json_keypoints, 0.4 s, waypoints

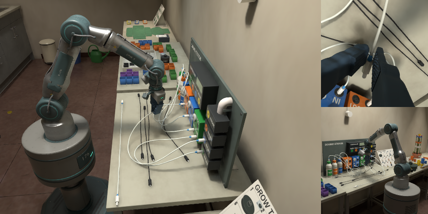R 497 199 144, -7 8 -99, -74 67 11, 12. Base. Camera 821 -759 849, -24 79 -56, 96 30 1
{"arm": {"points": [505.4, 189.5, 263.6, 508.3, 188.4, 142.6, 485.0, 209.4, 146.0]}, "base": [0.0, 0.0, 0.000]}

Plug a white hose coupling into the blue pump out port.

{"arm": {"points": [610.5, 213.1, 205.9, 620.5, 214.0, 85.6, 609.6, 237.8, 87.8]}, "base": [0.1, 0.0, 0.000]}
